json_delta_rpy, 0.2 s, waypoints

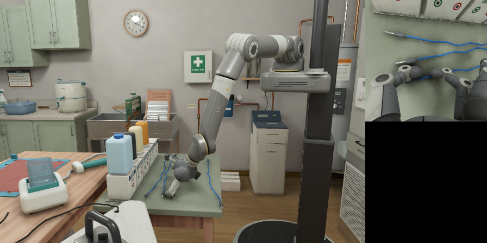R 480 454 740, 58 -9 -81, 14 -97 21, 17, tips 0 -21 158, 30 125 157, 0 19 160, -30 125 157. Camera -15 1428 1276, 40 -89 -21, -92 -40 -2

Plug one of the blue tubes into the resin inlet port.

{"arm": {"position": {"x": -45.6, "y": -20.1, "z": 0.0}, "rotation": {"roll": 0.2, "pitch": 0.0, "yaw": 0.1}, "thumb": {"thumb_x": 0.0, "thumb_y": 0.1, "thumb_z": 0.1}, "index": {"index_x": 0.0, "index_y": -0.1, "index_z": 0.6}, "middle": {"middle_x": 0.0, "middle_y": 0.8, "middle_z": 0.5}, "ring": {"ring_x": 0.0, "ring_y": -0.1, "ring_z": 0.6}}}
